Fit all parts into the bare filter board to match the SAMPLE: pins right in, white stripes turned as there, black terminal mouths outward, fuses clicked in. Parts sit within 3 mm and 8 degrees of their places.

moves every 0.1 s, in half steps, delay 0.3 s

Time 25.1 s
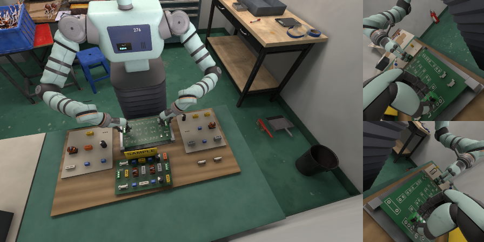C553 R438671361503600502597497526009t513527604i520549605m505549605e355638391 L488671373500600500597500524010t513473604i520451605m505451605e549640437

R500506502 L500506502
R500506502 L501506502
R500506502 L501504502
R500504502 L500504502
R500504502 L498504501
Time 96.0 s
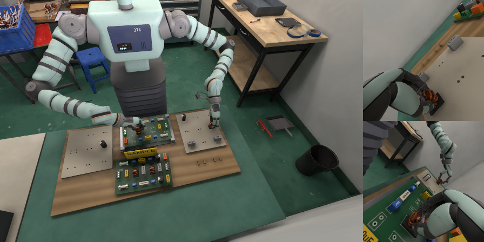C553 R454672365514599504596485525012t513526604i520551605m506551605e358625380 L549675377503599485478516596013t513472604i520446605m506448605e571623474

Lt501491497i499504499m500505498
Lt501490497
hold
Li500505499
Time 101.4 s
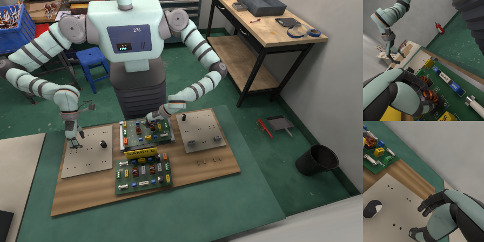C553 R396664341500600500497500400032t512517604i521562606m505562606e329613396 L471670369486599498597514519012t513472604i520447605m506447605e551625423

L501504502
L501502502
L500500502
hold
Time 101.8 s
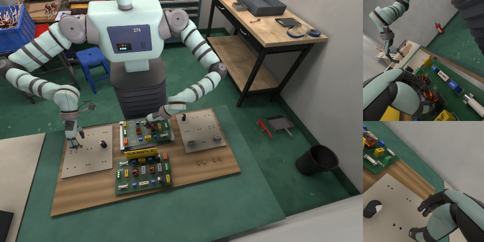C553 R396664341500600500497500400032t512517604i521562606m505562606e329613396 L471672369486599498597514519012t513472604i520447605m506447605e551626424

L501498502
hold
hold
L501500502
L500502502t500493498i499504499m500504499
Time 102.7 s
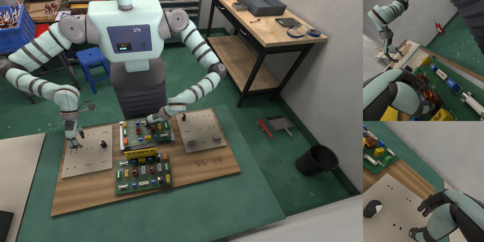C553 R396664341500600500497500400032t512517604i521562606m505562606e329613396 L471673369486599498597514519013t513472604i520447605m506447605e551627424

R501496502 L501498502t500503500i500497500m500497500
L501494502t500508500i500495500m500495500
L500482502t500509500i500496500
L501468502t500506500i500498500
L508458500t500502500
L520456494t500502500i500498500m500498500
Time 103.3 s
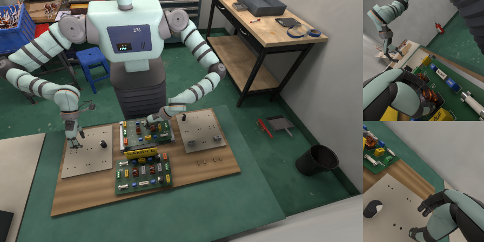C553 R397664341500600500497500400032t512517604i521562606m505562606e329614396 L471673369486599498597514519020t513476604i520443605m506444605e551627424

L547472482501500496500t500507500i500493500m500492500
L576488472499498494500t500508500i500492500m500491500
L599496463500496492500
L610502458502496490500
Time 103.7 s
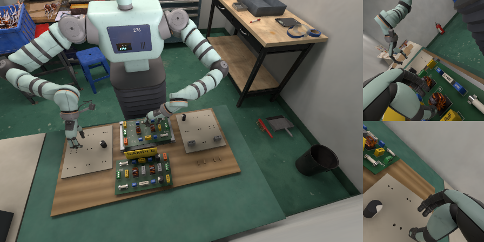C553 R397664341500600500497500400032t512517604i521562606m505562606e329613396 L473665368486599498597514519028t513481604i520440605m506441605e553622423

L615508457502498490500
L614514459500498490500
L603516462500496490500
L585516468502496492500
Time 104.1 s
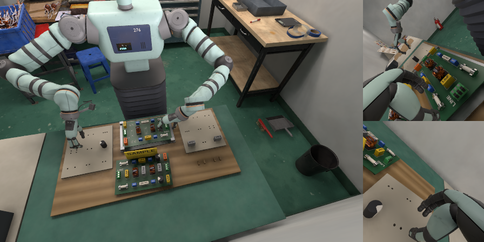C553 R397664341500600500497500400032t512517604i521562606m505562606e329613396 L494665360492600499597508521044t513489604i520433605m506432605e557618425

L554514480501498494500
L527510490
L511504496
L501498502499500498500
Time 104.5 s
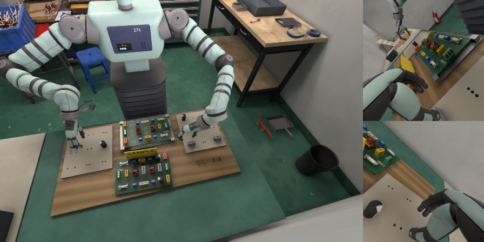C553 R397664341500600500497500400032t512517604i521562606m505562606e329613396 L517668351498600500597502523044t513489604i520432605m506432605e557616424

hold
hold
L500508502
L500518502500498498500
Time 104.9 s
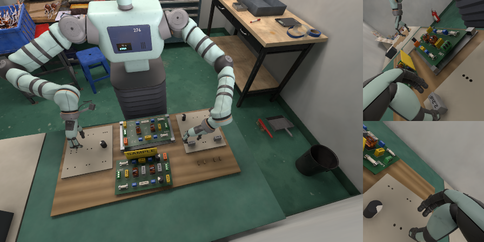C553 R397664341500600500497500400032t512517604i521562606m505562606e329613396 L521670350499600500597501523044t513489604i520432605m506432605e556616423

L498520501
L498518501t500496500i500503500m500503500
L500514502t500494500i500505500m500505500
L501508502i500505500m500505500
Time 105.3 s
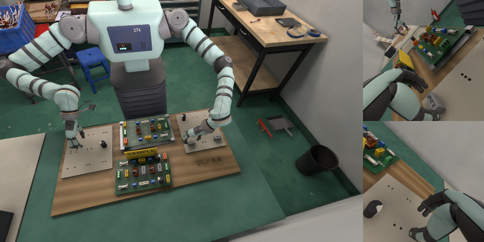C553 R397664341500600500497500400032t512517604i521562606m505562606e329613396 L521672350500600500597500524044t513489604i520432605m506432605e556618423

Lt500495500i500505500m500506500
Lt500496500i500505500m500506500
Lt500501500i500501500m500501500
Lt500496499i499501499m500501499
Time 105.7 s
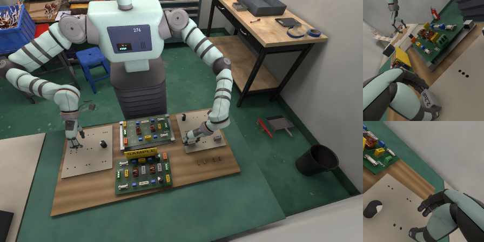C553 R397664341500600500497500400032t512517604i521562606m505562606e329613396 L521676350500600500597500524036t513485604i520436605m506436605e555619423

Lt501491498i499503499m499503498
L500496502t501488498i499504499m499505498
L500490502i500505499
L499480504i500506499m500505499
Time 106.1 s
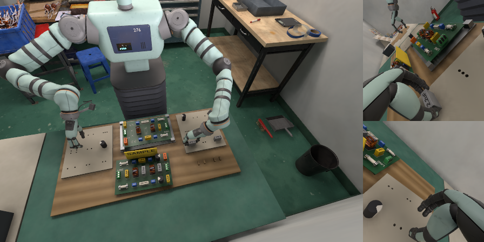C553 R397664341500600500497500400032t512517604i521562606m505562606e329613396 L521676350501600500597499524033t513484604i520438605m506438605e555619423

L499470504
L500464502
L500476502t500490498
L500490502
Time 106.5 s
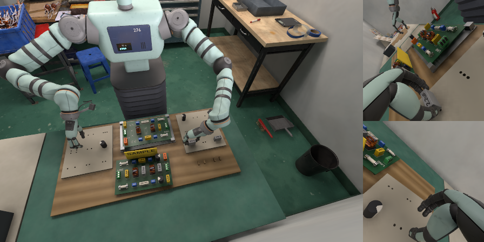C553 R397664341500600500497500400032t512517604i521562606m505562606e329613396 L521674350501600500597499524032t513483604i520439605m505438605e555619423

hold
hold
L491482504500494500500
L480466506500488500500
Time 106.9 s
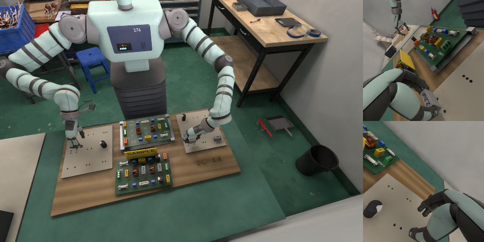C553 R397664341500600500497500400032t512517604i521562606m505562606e329613396 L521670350501600500597499524032t513483604i520439605m505438605e556616424

L455452510500472500500
L427446516500456500500e522464511
L403456521500442500500e514464503
L388472523500434500500
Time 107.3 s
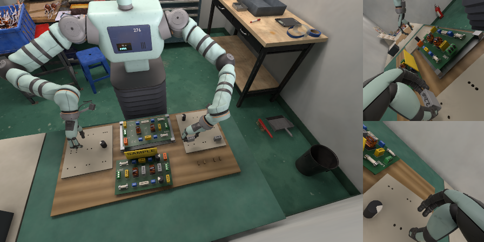C553 R397664341500600500497500400032t512517604i521562606m505562606e329613396 L517665350501600500595499531032t512483604i520439605m505438605e558615424

L380484523500430502500
L380494523500430502500
L382496522500428502500
L382496522500428502500
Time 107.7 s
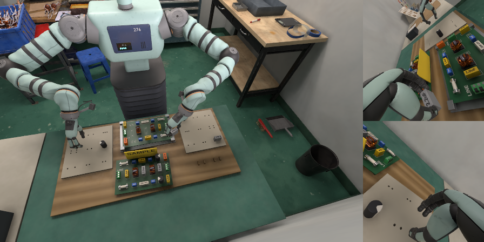C553 R397663342500600500497500400032t512517604i521562606m505562606e329613396 L495658355502600501571498570032t512483604i520439605m505438605e561608425

L382496522500428502500
L384498522498428500500
L397506521498436500500
L414518517500448500500
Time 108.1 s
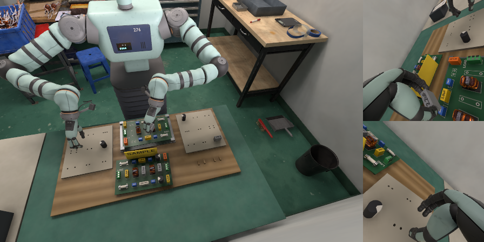C553 R397664341500600500497500400032t512517604i521562606m505562606e329613396 L469658359500600502524498597032t512483604i520439605m505438605e547611412

L445530514500466500500
L475536509500484500500
L493532504500494500500
L501524504
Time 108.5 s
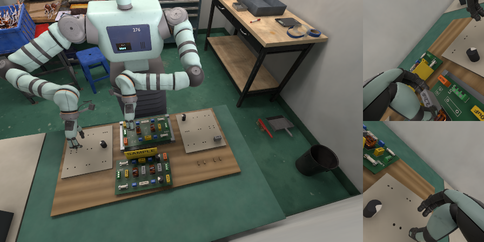C553 R396664341500600500497500400032t512517604i521562606m505562606e329613396 L447661363499600501480498598032t512483604i520439605m505438605e520616399

L501514502
L500506502
L501502502
L501502504
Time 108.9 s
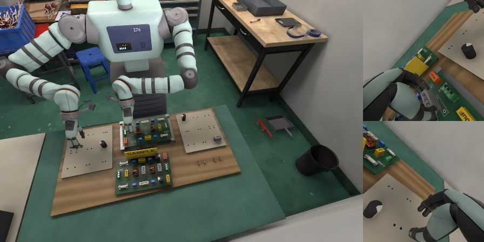C553 R397664341500600500498500400032t512517604i521562606m505562606e329613396 L446668363499600501476498597032t512483604i520439605m505438605e514620400

hold
hold
hold
L502500500498500500500
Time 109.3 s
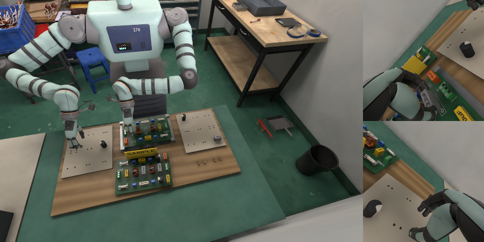C553 R396664341500600500497500400032t512517604i521562606m505562606e329613396 L445669363499600501476498597032t512483604i520439605m505438605e514621400

L502504500496500499500
L501504502
L501504502
L501506502
L501504502
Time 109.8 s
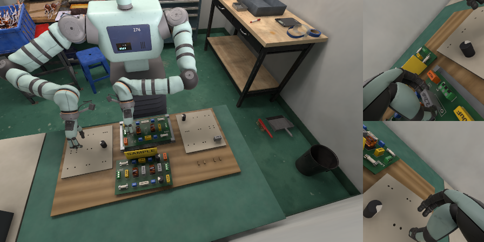C553 R397664341500600500497500400032t512517604i521562606m505562606e329613396 L445670363499600500476500597032t512483604i520439605m505438605e514621400

L501504502
L501504504
hold
hold
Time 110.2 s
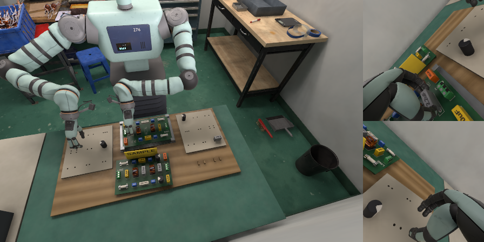C553 R397664341500600500497500400032t512517604i521562606m505562606e329613396 L445672363499600500476500597032t512483604i520439605m505438605e514622401

hold
L501500502
L501502502t501492499i499504500m500504499
L501502502t500497500i500501500m500501500
Lt500501500i500499500m500499500
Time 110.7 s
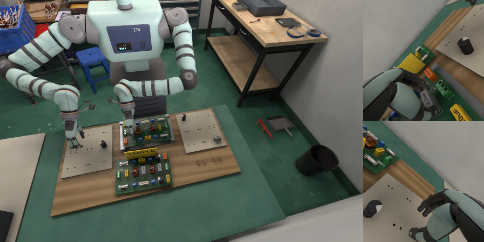C553 R397664341500600500497500400032t512517604i521562606m505562606e329613396 L445673363499600500476500597032t512483604i520439605m505438605e514623401

L501498502t500501500i500499500
L501494502t500502500i500498500m500498500
L501480502t500502500i500497500m500497500
L503466503t500503500i500497500m500496500
L510456502500504500500t500503500
